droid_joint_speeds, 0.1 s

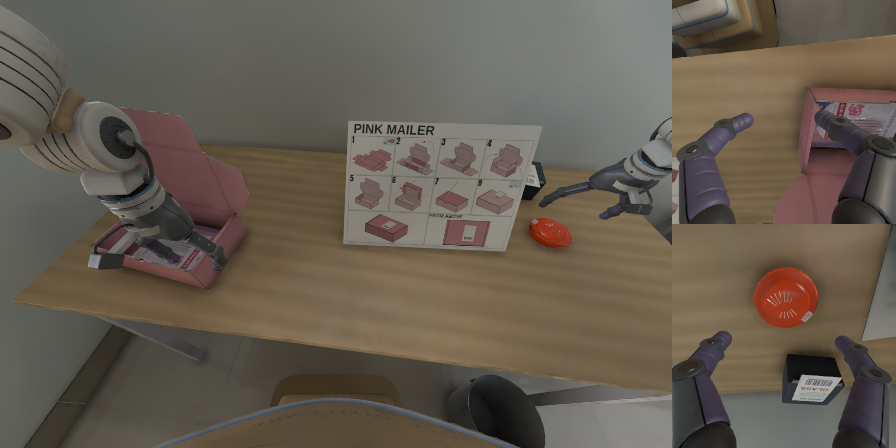R joints 114 50 -129 51 -66 19 22, 499 -582 103, 25 -8 -97, 31 95 0, 112, tips 0 -65 146, 0 64 147. L joints 131 37 -114 128 -72 24 78, 320 250 150, 0 0 -100, 18 98 0, 63, tips 0 40 140, 0 -40 141. Torso joints 437. Base. Head 0 49. Camera 105 -1 503, 65 0 -76, 0 -100 0

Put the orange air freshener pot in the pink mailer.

[-0.04, 0.00, 0.02, 0.01, 0.03, -0.01, 0.02, 0.11, 0.000, 0.000, 0.000, 0.000, 0.000, 0.000, 0.00, 0.00, 0.00, 0.00, 0.00, 0.00, 0.00, 0.50, 0.000, 0.000, 0.000, 0.000, 0.000, 0.000, 0.000, 0.000, 0.000, 0.00, 0.00, 0.00]
